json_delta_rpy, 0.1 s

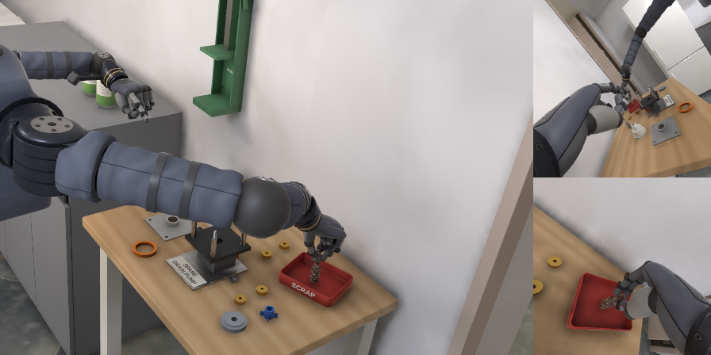R 640 -315 84, 6 -2 -100, 100 -5 7, 3, tips 14 38 124, 23 56 125, 6 57 125, -10 42 56, -22 42 51. L 502 222 200, 3 -64 -77, -3 77 -64, 0, tips 32 -78 95, 29 -109 121, 6 -40 64, -10 -38 59, -22 -37 55. Camera -302 -1082 958, 61 62 -50, 76 -64 12

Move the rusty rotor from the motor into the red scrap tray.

{"right": {"position": {"x": 0.4, "y": -0.7, "z": -2.3}, "grip": 0.00}}
